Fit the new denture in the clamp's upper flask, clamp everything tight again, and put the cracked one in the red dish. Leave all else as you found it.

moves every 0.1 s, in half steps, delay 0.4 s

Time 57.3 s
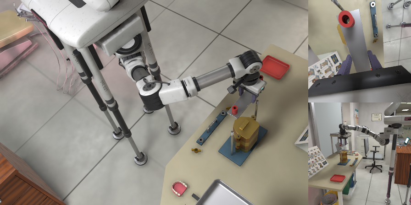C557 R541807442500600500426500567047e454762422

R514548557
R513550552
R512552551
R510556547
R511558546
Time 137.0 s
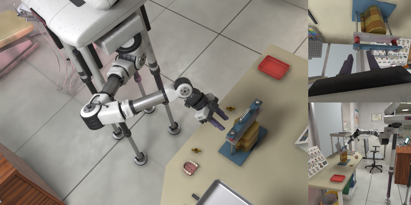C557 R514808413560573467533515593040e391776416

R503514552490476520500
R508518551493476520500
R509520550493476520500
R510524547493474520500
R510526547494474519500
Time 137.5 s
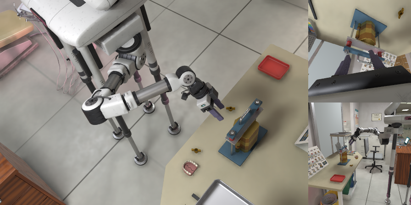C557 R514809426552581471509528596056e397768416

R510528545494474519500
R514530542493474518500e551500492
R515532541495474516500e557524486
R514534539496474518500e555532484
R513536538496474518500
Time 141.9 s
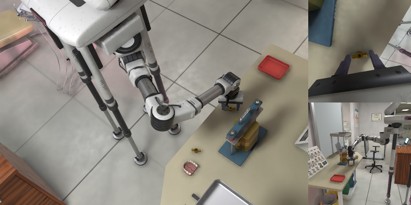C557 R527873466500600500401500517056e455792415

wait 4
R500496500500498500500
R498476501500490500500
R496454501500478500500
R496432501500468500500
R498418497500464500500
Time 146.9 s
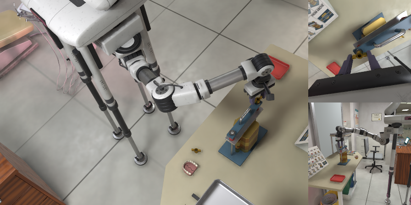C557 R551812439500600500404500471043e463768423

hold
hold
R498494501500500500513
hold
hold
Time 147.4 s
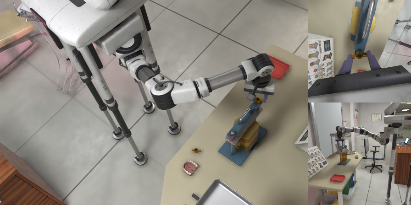C557 R551812439500600500405500531043e462765424

hold
hold
R508500511
R517498523
R532496524
R545498511
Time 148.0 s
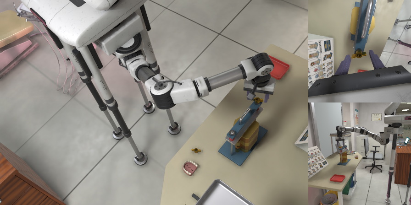C557 R550812439500600500405500531056e462765424

R549500499
R545500490
R535500480
R522500472
R502502456
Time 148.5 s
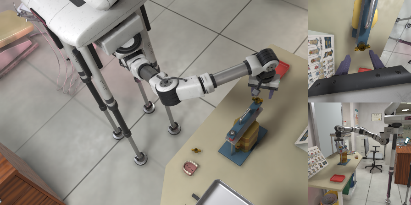C557 R558811443500600501405500531056e471766429

R488502447
R476502451
R471500467
R463500490
R458500506
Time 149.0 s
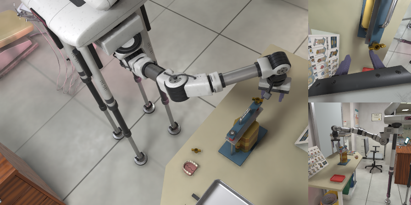C557 R564811436500600501405499531056e474767431

R463500517
R476500528
R494500546
R509500556
R522500551
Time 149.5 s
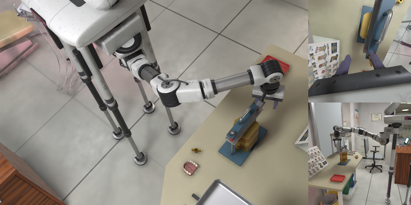C557 R555811431500600500405500531055e465766425

R530500535
R537500513
R542500496
R537500483
R525502474
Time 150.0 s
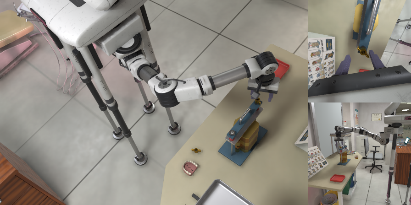C557 R556811442500600500405500531056e468766427

R508502457
R493502446
R478500449
R471500464
R464500484
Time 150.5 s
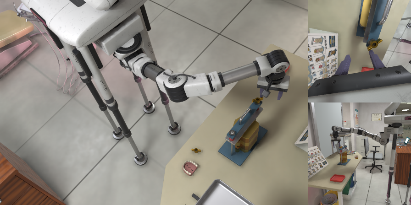C557 R564811439500600501405499531056e475767431

R460500502
R462500516
R472500526
R489500543
R507500554
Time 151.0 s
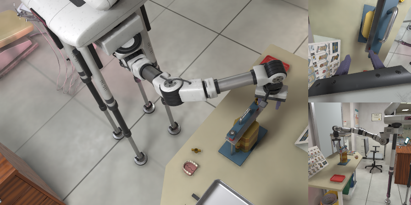C557 R558812430500600501405500531055e467767426

R521500552
R528500539
R535500517
R540502500
R537502486
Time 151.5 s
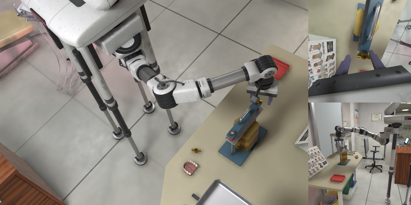C557 R554812439500600500405500531056e466766426

R529502476
R512500459
R497500448
R482500449
R473502460
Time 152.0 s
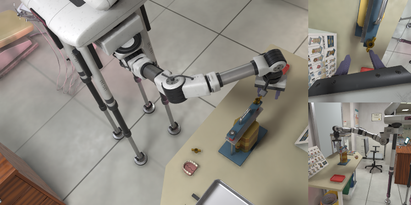C557 R563812441500600501405499531056e475767431

R465502479
R459500498
R462500513
R468500524
R485500541
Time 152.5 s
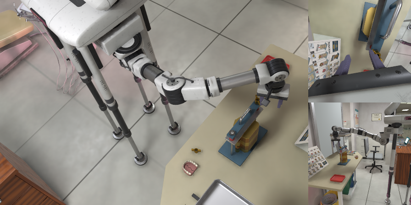C557 R560812430500600501405500531055e470768427

R502500550
R518500551
R526500543
R535500524
R540500503
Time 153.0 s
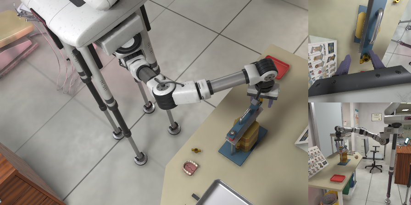C557 R553812435500600500405500531056e464766425

R538500487
R532500476
R516502461
R500502453
R483502450
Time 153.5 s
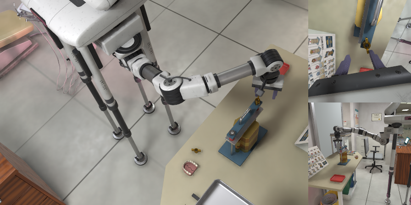C557 R561812442500600501405499531056e473767430

R475500456
R466500473
R461500494
R460500510
R467500522
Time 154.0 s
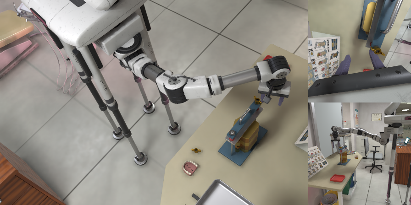C557 R562812432500600501405500531056e472768429

R482500536
R498500548
R513500552
R524500547
R533500528
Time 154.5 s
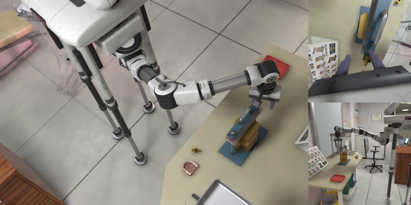C557 R553813433500600500405500531056e464767424

R536500508
R526500501
hold
hold
hold
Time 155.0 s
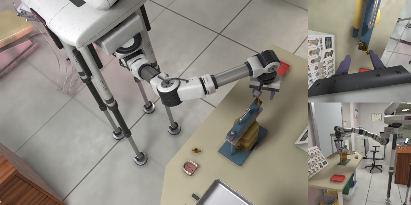C557 R558813443500600500405500531056e471767428

R500486500
R496470501
R475460511
R447464519500498500500
R415480520
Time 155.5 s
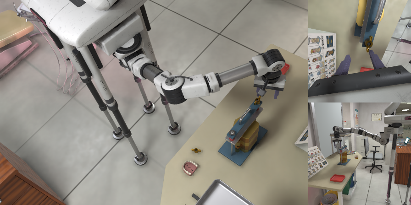C557 R561812443500600501405500531056e472767429

R395500512500498500500e405480458
R390522502501496502500e399492457
R391540490
R399554480501498502500
R404564471501498502500
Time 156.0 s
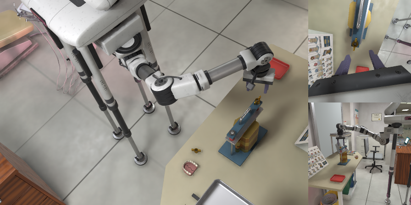C557 R545805446501600500404501530056e458761423

R411568466
R416572463503498500500
R420574459503496500500
R423578455500496500500
R427578454
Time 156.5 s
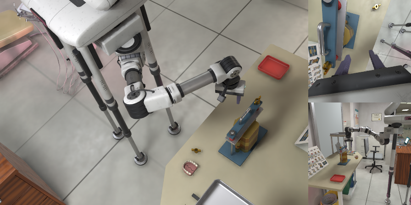C557 R519819440500600500404500527056e432766414

R429580453500498500500
R433580450
R435582448501498502500
R438580449498496501500
R443576450
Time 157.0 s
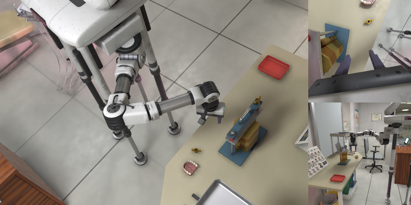C557 R499840428501600500403500525056e410777411

R456560460500498500500
R470542472500498500500
R484524485
R492512493
R498504497
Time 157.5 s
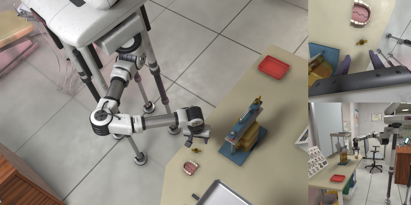C557 R484859415500600501403500523056e395787413

hold
hold
hold
hold
R500508500500498500500
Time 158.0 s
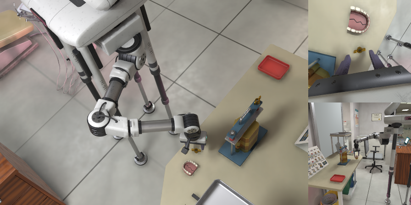C557 R482863413500600500402500522056e393788413

R500518500
R500534503
R500544503500498500500
R501540502
R500526500
R500512500
hold
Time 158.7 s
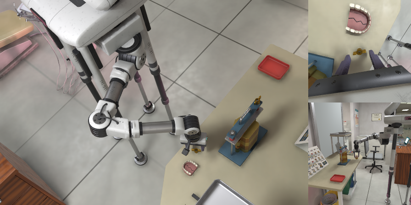C557 R482869413500600500402500521056e393791413

hold
R500500500500500500475
hold
hold
hold
hold
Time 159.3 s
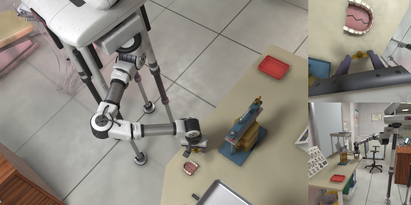C557 R482873413500600500402500520056e394793413

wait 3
R500498500
R500494500
R501476502500490500500
R504454505500478500500
R510430510500468500500
R519416513500464500500
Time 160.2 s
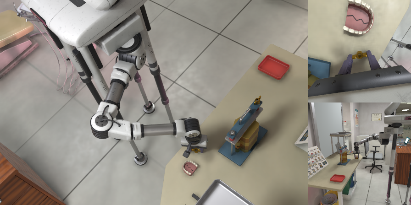C557 R482872413500600500402500520043e394793413

R527410510500460500500
R532410506501460502500
R536412501501460502500
R539414499500460500500
R541414495500462500500
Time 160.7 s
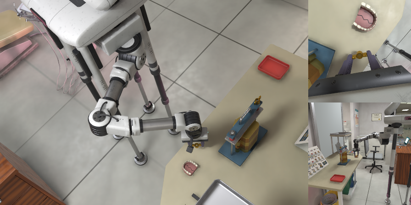C557 R485857416500600500400500496043e396783413

R544416492500462500500
R549418489500460500500
R549420486500460500500
R551422482500462500500
R555424480500462500500
